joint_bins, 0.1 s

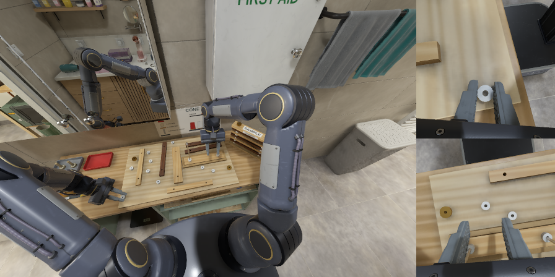R joints -17 39 -4 90 -11 73 25, 435 -119 168, -31 2 -95, 8 100 0, 40. L joints 30 42 -16 96 17 60 23, 355 356 29, -14 -56 -82, -97 25 0, 19. Torso joints 512. Base. Camera 49 -14 742, 63 -13 -76, -20 -98 0

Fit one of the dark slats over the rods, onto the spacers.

127 132 130 124 123 130 118 92 128 128 128 128 128 128 128 26 128 128 128 128
